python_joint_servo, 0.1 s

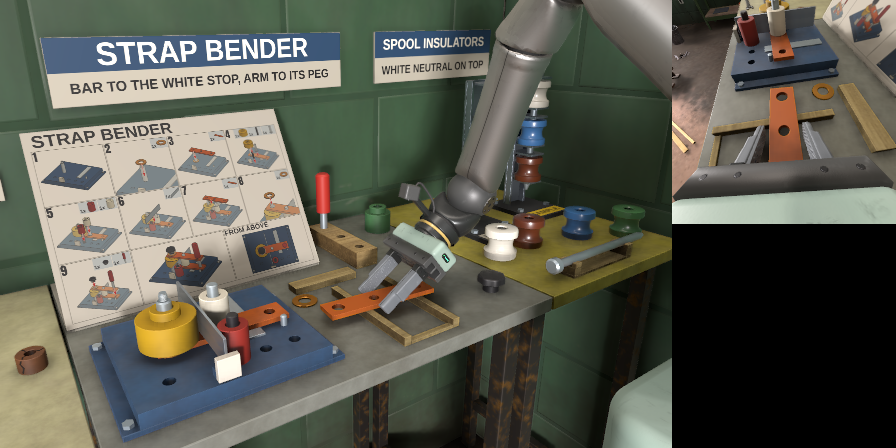R joints -7 43 -6 117 -97 -56 -154, 501 197 23, 7 79 -61, 100 -8 0, 52. Torso joints 529. Camera -101 646 404, 80 -50 -33, -54 -84 -2
arm.servo_j([-0.130, 0.743, -0.097, 2.041, -1.685, -0.970, -2.692])
arm.gripper.move(0.052)
torso.move(0.529)

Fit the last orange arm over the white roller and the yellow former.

arm.servo_j([-0.134, 0.739, -0.099, 2.043, -1.686, -0.962, -2.691])
arm.gripper.move(0.033)
